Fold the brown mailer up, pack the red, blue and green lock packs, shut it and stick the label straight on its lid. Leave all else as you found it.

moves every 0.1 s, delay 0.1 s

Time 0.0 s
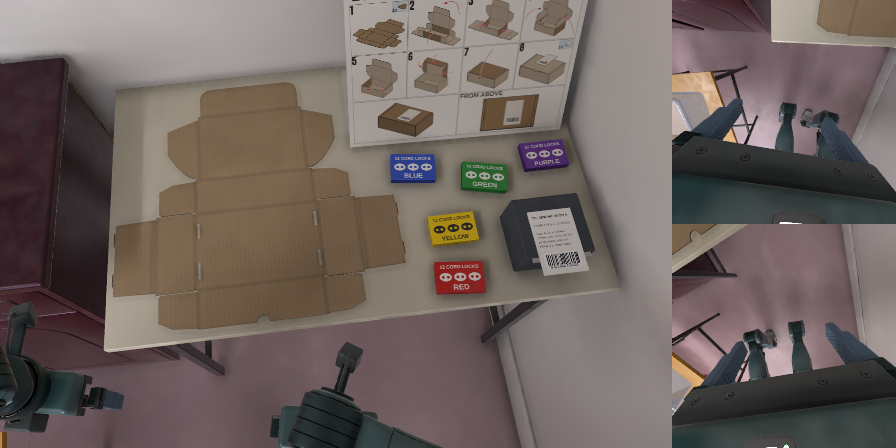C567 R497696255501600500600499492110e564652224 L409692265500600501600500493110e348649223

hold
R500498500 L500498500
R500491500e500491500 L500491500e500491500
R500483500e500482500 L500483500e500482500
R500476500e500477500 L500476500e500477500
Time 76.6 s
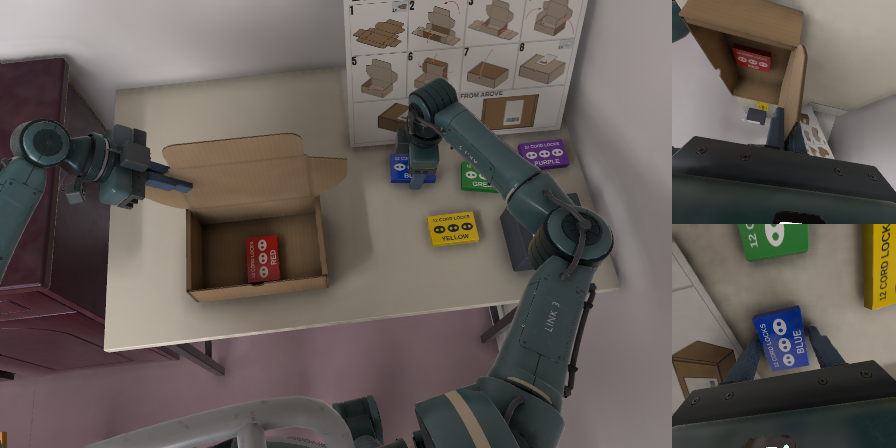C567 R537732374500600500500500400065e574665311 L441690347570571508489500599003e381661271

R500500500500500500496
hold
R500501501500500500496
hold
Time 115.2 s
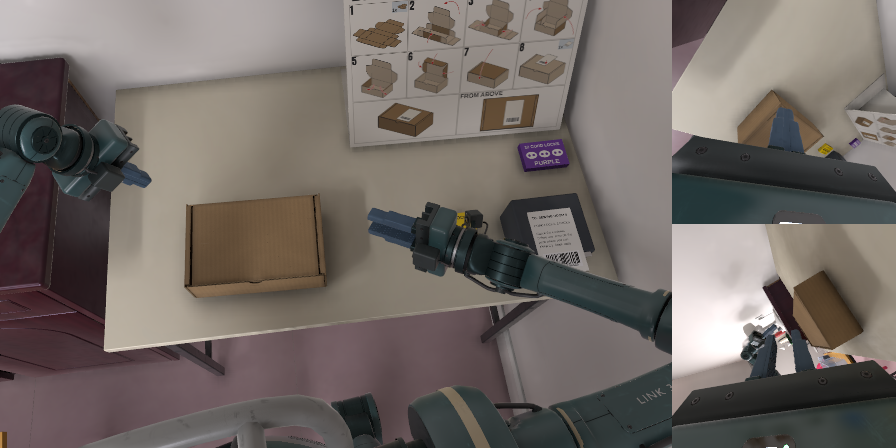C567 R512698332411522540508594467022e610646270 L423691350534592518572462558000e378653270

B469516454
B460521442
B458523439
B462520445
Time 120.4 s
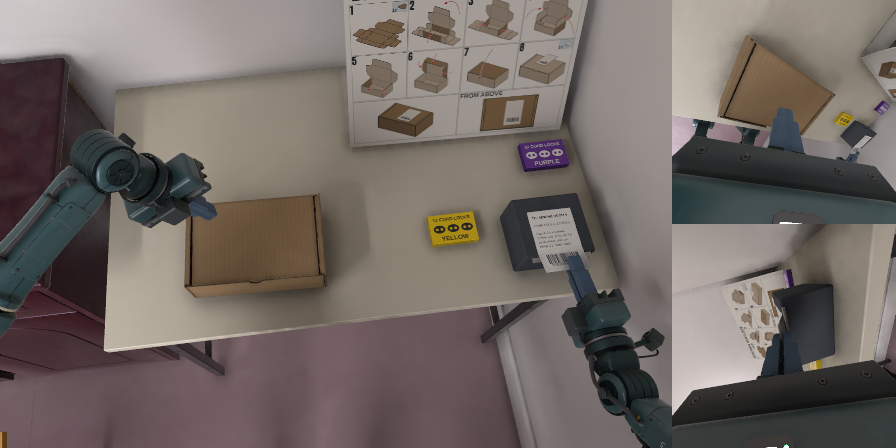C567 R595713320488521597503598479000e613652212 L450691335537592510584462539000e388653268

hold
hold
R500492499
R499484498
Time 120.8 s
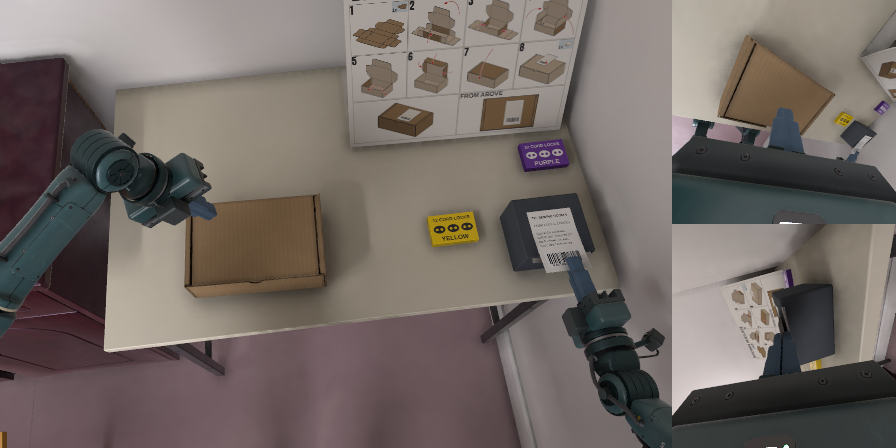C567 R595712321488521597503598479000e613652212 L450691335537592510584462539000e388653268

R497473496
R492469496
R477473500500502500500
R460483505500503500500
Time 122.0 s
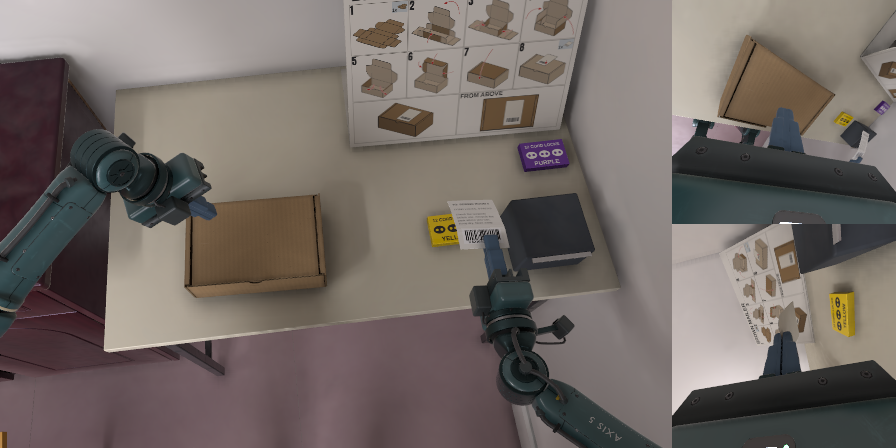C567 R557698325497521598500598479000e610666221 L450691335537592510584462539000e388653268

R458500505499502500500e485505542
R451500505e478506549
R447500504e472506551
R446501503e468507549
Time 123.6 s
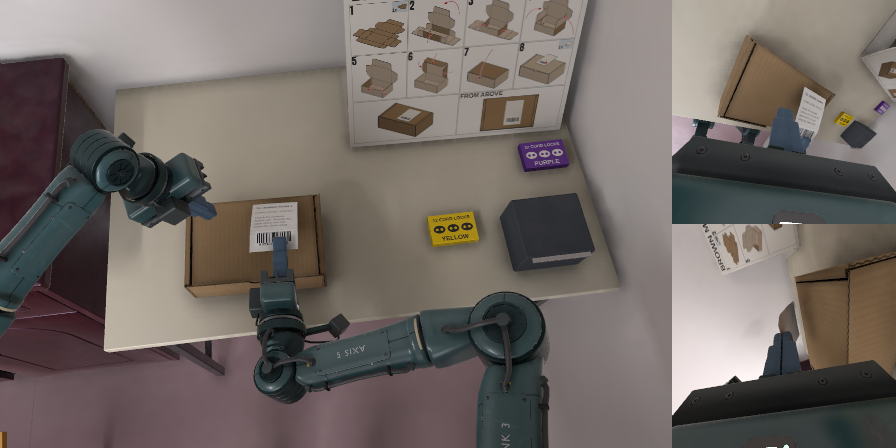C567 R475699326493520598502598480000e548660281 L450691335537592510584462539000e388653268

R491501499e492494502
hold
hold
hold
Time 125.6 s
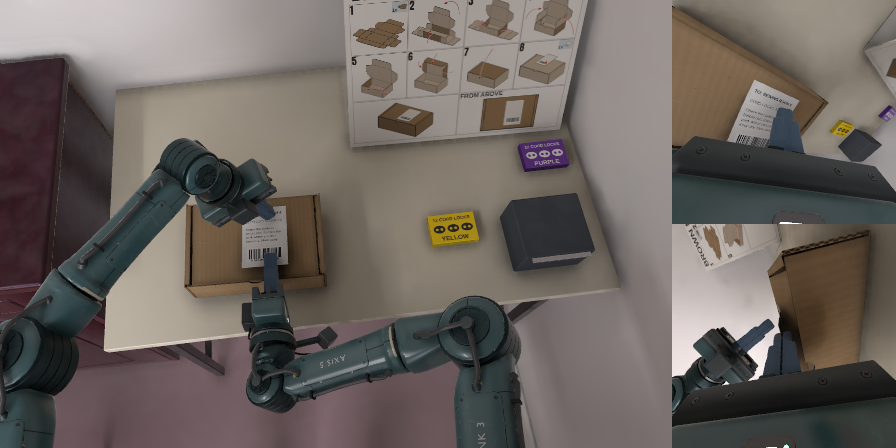C567 R472711323492520598502598480000e542666281 L471708342537592510584462539000e408661274

L500512499
L499508500e500499501
L499508500e500500500
hold
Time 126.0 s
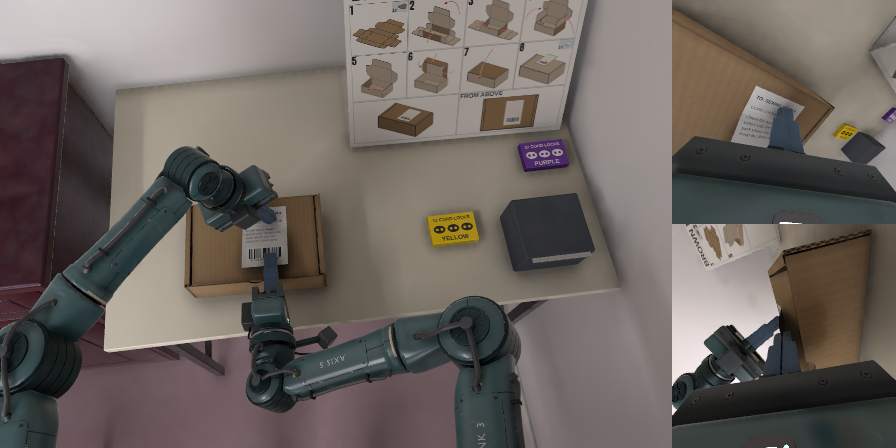C567 R472711323492520598502598480000e542665281 L471711342538592510584462538000e408662274

hold
R500499500499501501510
R500498498
R501497491500500500500
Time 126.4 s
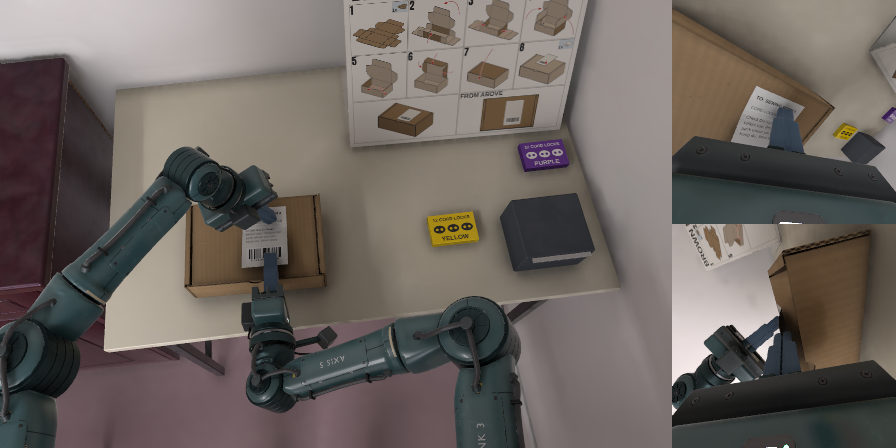C567 R472711323492521597502598479002e542665281 L471711342538592510584461538000e408662274

R503497483500500500508
R512493481500500500500 L499508500
R520490486500500500508
R526486491
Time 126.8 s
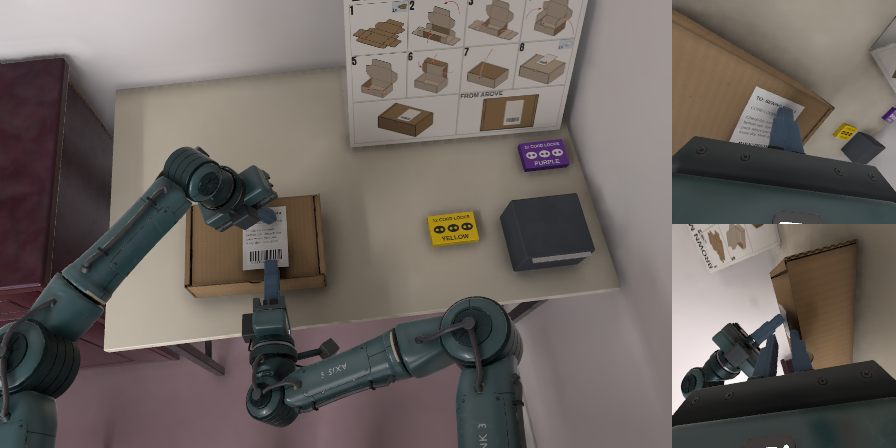C567 R474709318492521597501598479018e544665281 L471711342538592510584461538000e408662274

R527485495500500500504 L499507500
R528484499 L499501500
R527482503 L500495498
R526481505 L501493487
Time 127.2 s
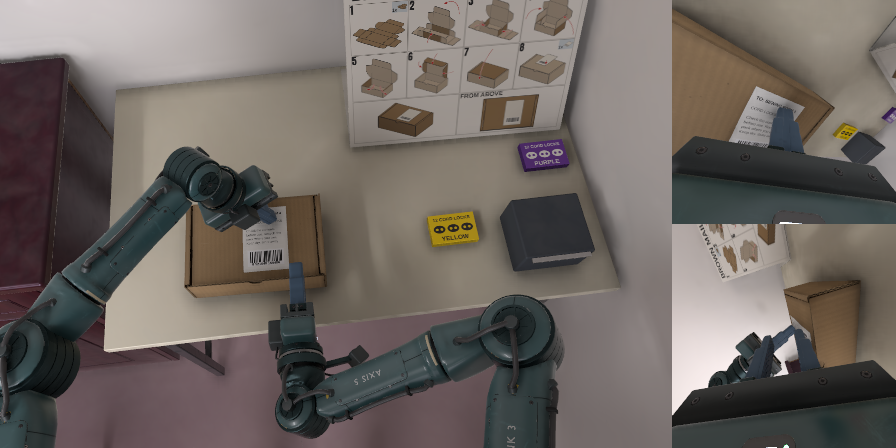C567 R485703315492521597502598479030e555659280 L471711342538592510584462538000e408662274

R524480506 L502494477
R521483506 L502500476
R516486505 L502506482
R510493503 L501511490
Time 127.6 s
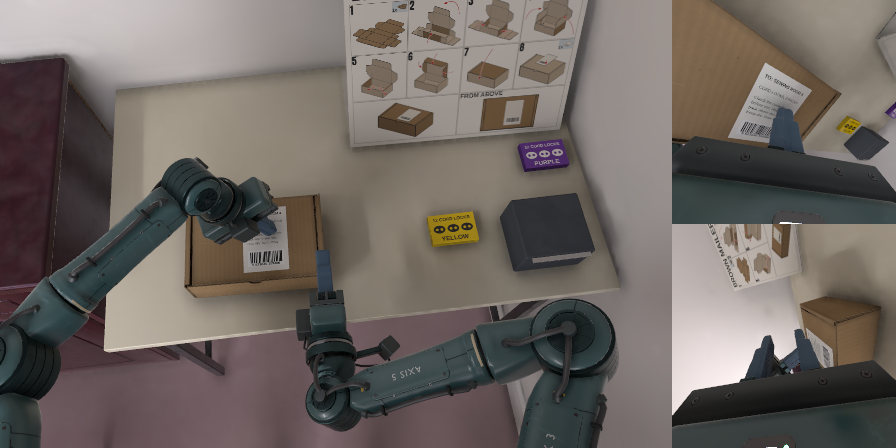C567 R495695317492521597501598479030e567652276 L472709335537592510584462539000e401662273

L500512497
L500509499
L500509499499500501500
hold
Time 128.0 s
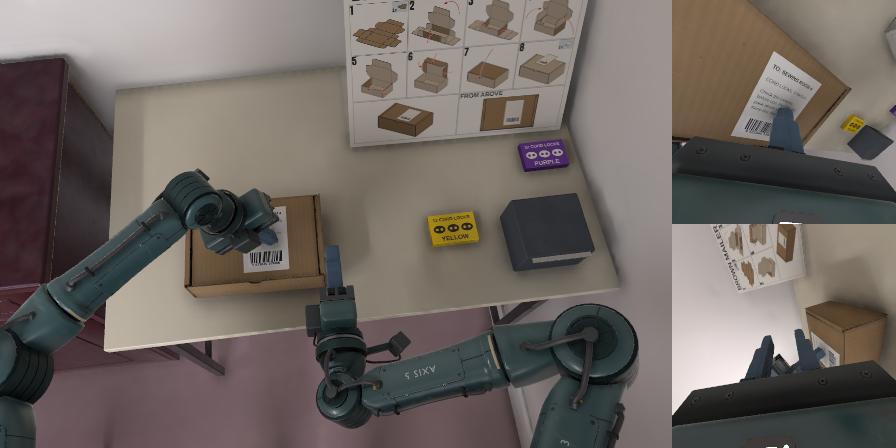C567 R498693317492521597501598479030e570651275 L472712332537592511584461539000e400664272

L500507499
R500500501 L500501500
L500494498
L501493487e491493498
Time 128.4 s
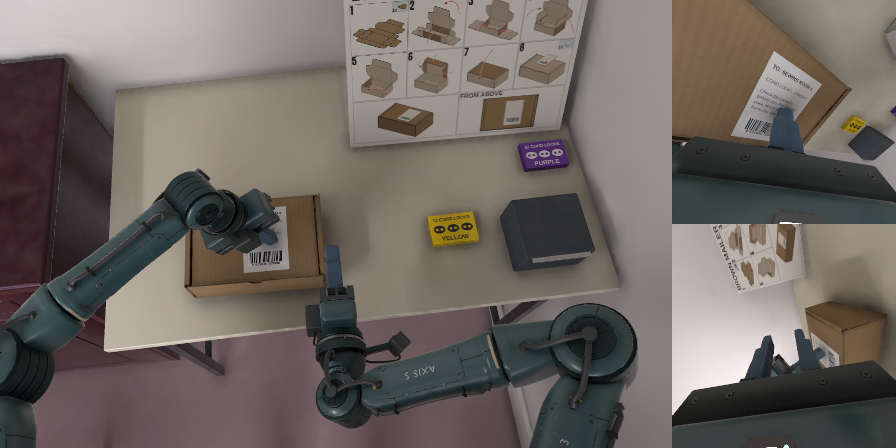C567 R498693318492521597501598479030e570651275 L472712332537592511584462539000e400663272

L502494477
L502500476
L502506482
L501511491
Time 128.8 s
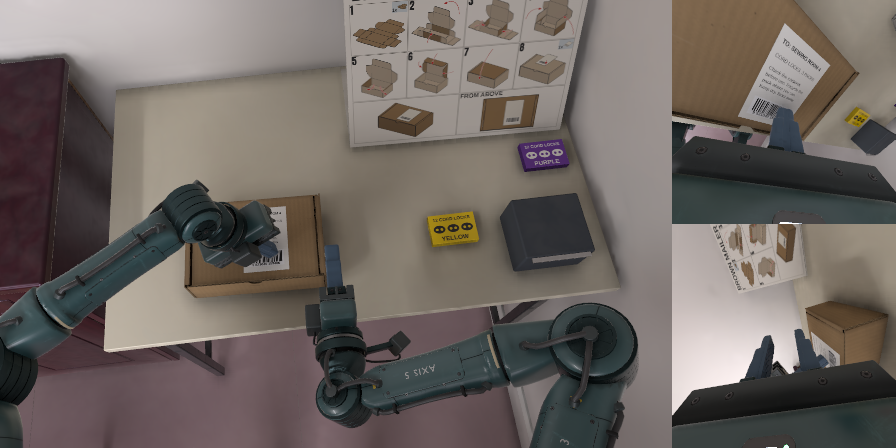C567 R497693318492521597501598479030e570650275 L472710325536593510584463539000e395662271

L500512497
L500509499
hold
hold
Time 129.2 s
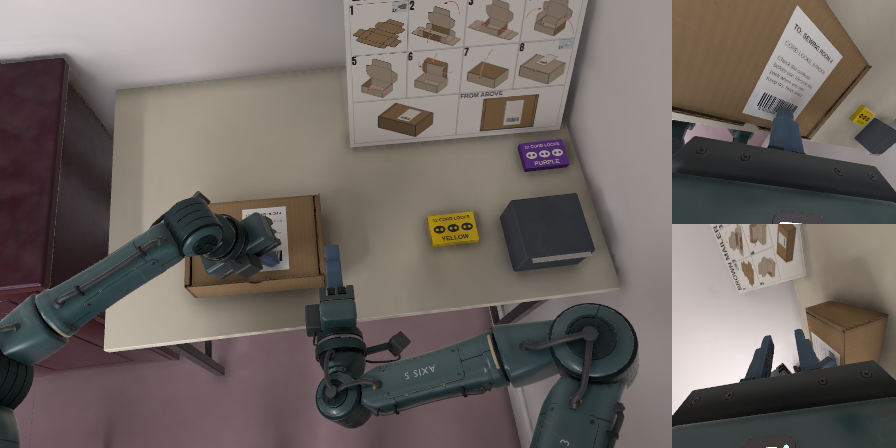C567 R497693318492521597501598479030e570650275 L473712323537592511584462539000e394663270

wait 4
R500501501
hold
hold
R500501501
hold
R500501501500500500504 L500506499
R502500500 L499496499
R503498500500500500509 L496484499498500500512
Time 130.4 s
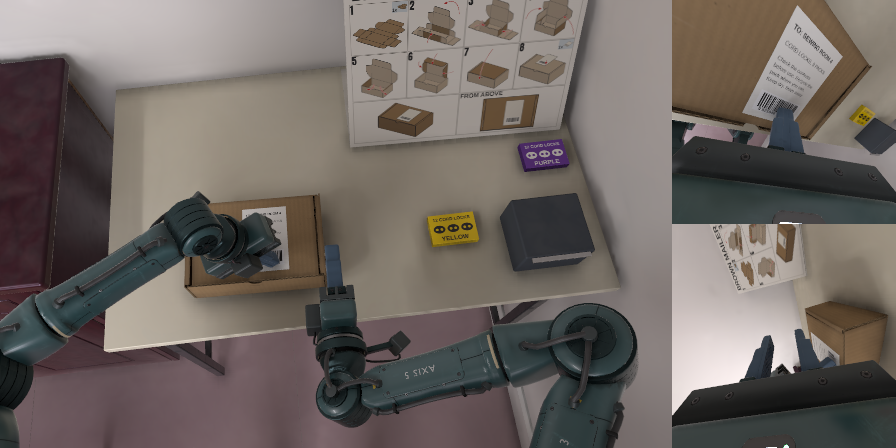C567 R498693318492521597501598479034e570651275 L473712323537592511584462539000e394663270

R504496499 L484475500499500501500
R505496498500500500508 L471473499500500502525
R506496498 L461478498500500503500
R507496499500500500508 L457482498499500503520e474487488
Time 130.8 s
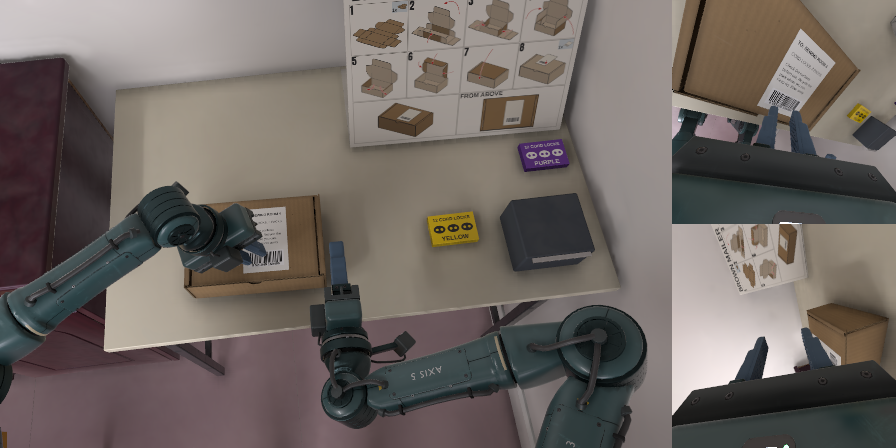C567 R500692317492521597501598479048e572649273 L462702322534593510585465539025e387659267

R507496499 L456485498499500503500e474489486
R507496498501500500507 L456485497499500503517e475491485
R507495498 L457485497499500503500e477490485
R507496499500500500504 L457485498500499503517
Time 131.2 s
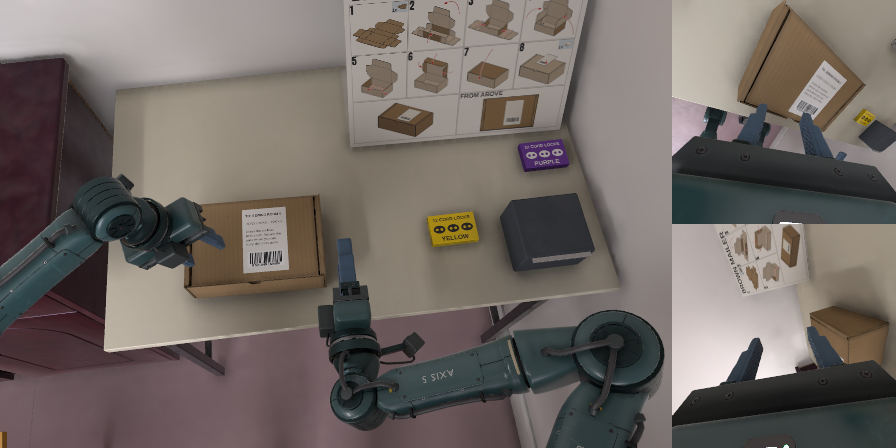C567 R502690317492521598501598479063e575648272 L446696321531595509586468539051e378655263

R506496499 L458485498500500503500
R504497499500500500503 L459486497499500503510
R503498499 L466489498499500503500
R503499499 L475492499
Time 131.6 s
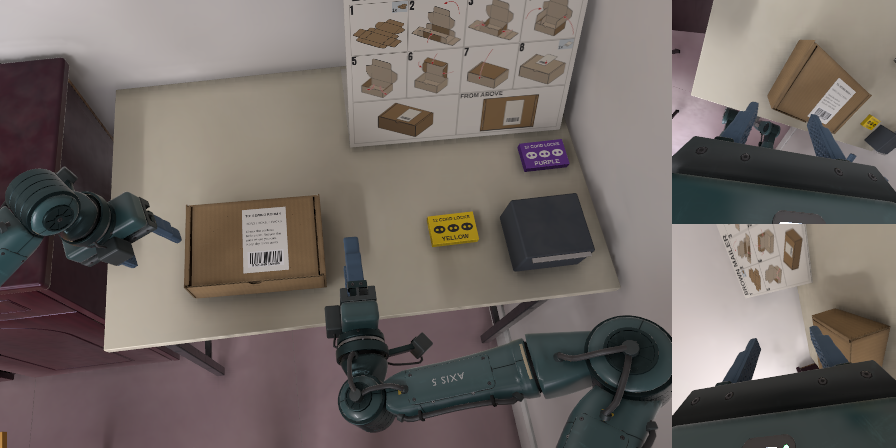C567 R505689316492521598501598479070e577647270 L428690320527596509587472540070e370652256

R502499500 L487496499500500501500
hold
L500500500
hold
hold
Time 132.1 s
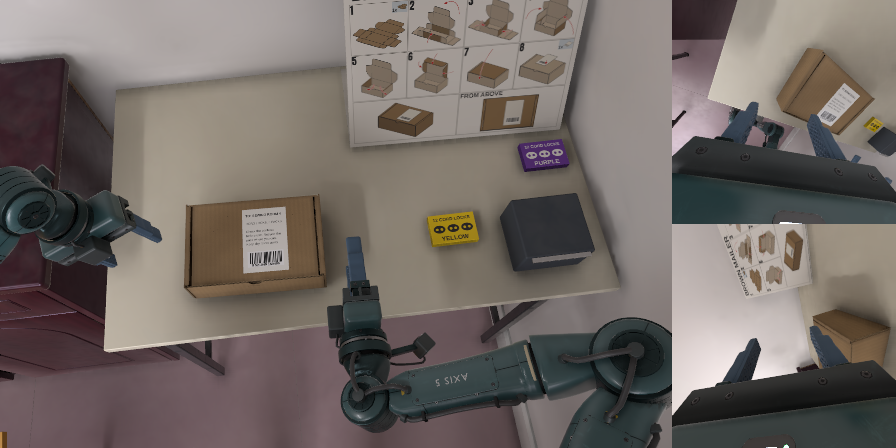C567 R505688316492521598501598479070e578647270 L424688320525596509588473540070e367651254

hold
R500500499
hold
hold
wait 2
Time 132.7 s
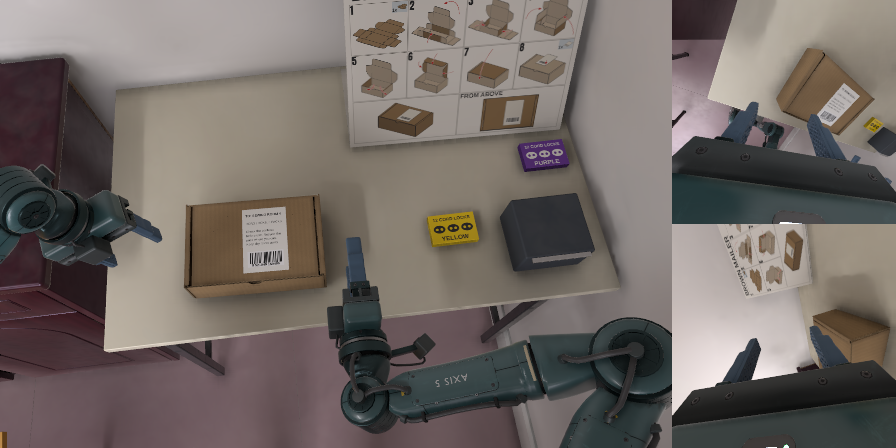C567 R505688316492521598501598479070e578647270 L424688320525596509588473540070e368651254

hold
hold
hold
hold
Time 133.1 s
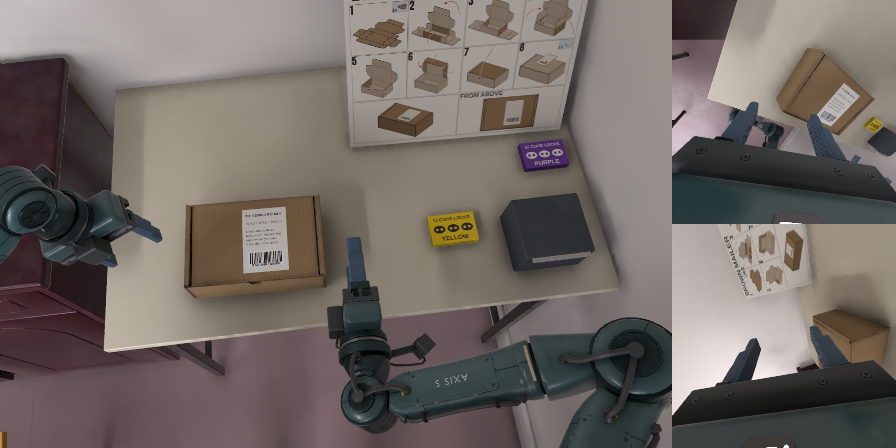C567 R505688316492521598501598479070e578647270 L424688320525596509588473540070e368651254

hold
hold
hold
hold
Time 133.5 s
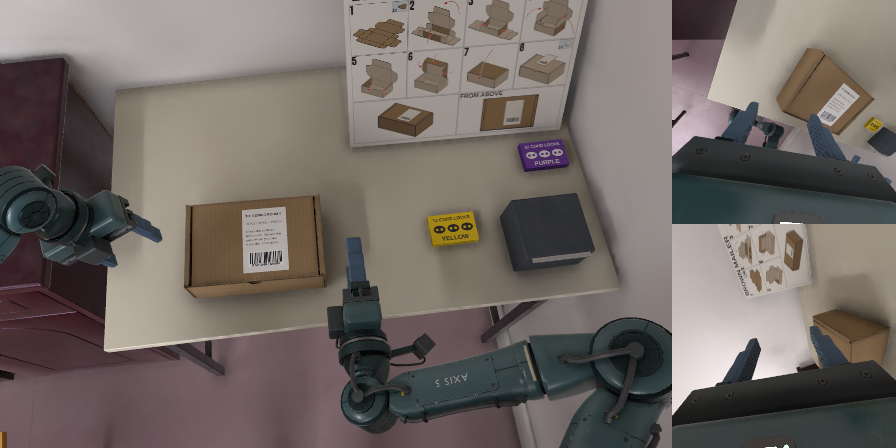C567 R505688316492521598501598479070e578647270 L424688320525596509588473540070e368651254

done
